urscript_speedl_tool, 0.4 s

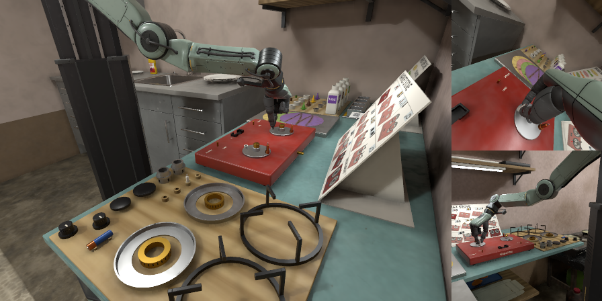R 170 287 846, 3 100 7, 46 -8 88, 0, tips 20 46 148, 22 67 150, 8 54 76, -14 52 68. Base. Camera 373, -2 43 90, 100 4 0

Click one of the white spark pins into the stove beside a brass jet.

speedl(in_tool([-0.001, -0.001, 0.003, 0.00, 0.00, 0.00]), a=5)
rq_move(255)
set_thumb([0.000, 0.000, 0.000])
set_index([0.000, 0.000, 0.000])
set_middle([0.000, 0.000, 0.000])
set_ring([0.000, 0.000, 0.000])
set_base([0.000, 0.000, 0.000])
